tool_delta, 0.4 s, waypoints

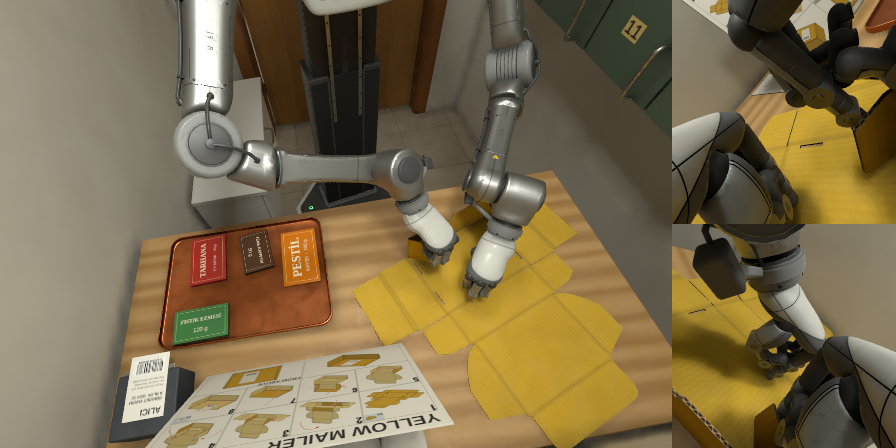R 173 684 338, 3 100 -3, 65 -4 -76, 0, tips 22 47 87, 18 55 135, 7 47 80, -11 43 72. L 250 734 278, -4 100 -9, 45 10 89, 0, tips 22 -48 87, 19 -50 134, 6 -47 81, -11 -43 71. Base. Camera 751, -6 85 52, 100 7 0

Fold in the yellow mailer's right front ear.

R530475506516500495500t500501501i500497499m500500500r500500500 L501503512499500500500t500500500i496483504m500500500r500500501 B500500500
